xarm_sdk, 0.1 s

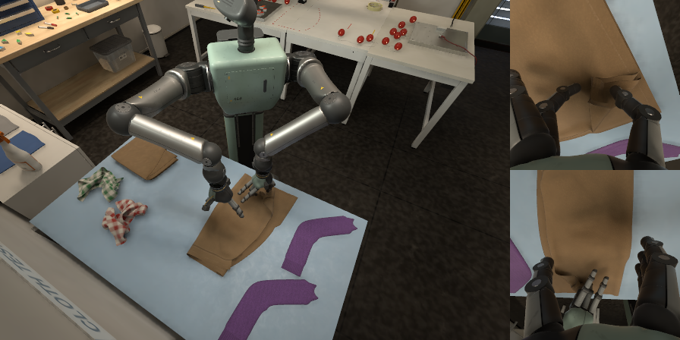R 510 -176 943, 5 6 -100, -64 -76 -8, 126, tips 0 -75 145, 23 74 147, 0 74 147, -23 73 147. L 404 1 840, 0 0 -100, -16 99 0, 43, tips 0 32 145, 23 -103 129, 0 -29 147, -23 -103 129. Base. Camera 996 -150 1824, -59 12 -80, 19 98 0
right.set_servo_cartesian([509.6, -175.9, 942.5, -175.3, -0.1, -40.1])
right.set_gripper_position(850)
right.move_thumb(0.0, -75.4, 144.8)
right.move_index(23.0, 74.2, 146.6)
right.move_middle(0.0, 74.0, 146.8)
right.move_ring(-23.0, 73.5, 146.7)
left.set_servo_cartesian([403.7, 0.5, 840.4, 179.8, -0.2, -170.8])
left.set_gripper_position(292)
left.move_thumb(0.0, 31.8, 144.8)
left.move_index(23.0, -102.7, 129.1)
left.move_middle(0.0, -29.1, 146.6)
left.move_ring(-23.0, -103.0, 128.8)
base.move(0.0, 0.0, 0.0)

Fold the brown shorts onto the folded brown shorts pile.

right.set_servo_cartesian([509.7, -175.9, 942.6, -175.3, -0.1, -40.1])
right.move_thumb(0.0, -75.5, 145.4)
right.move_index(23.0, 74.3, 147.1)
right.move_middle(0.0, 73.8, 146.9)
left.set_servo_cartesian([404.4, 0.6, 830.7, 179.8, -0.3, -170.7])
left.set_gripper_position(289)
left.move_index(23.0, -103.0, 129.3)
left.move_middle(0.0, -29.5, 146.7)
left.move_ring(-23.0, -103.2, 129.1)
base.move(0.1, 0.1, 0.0)
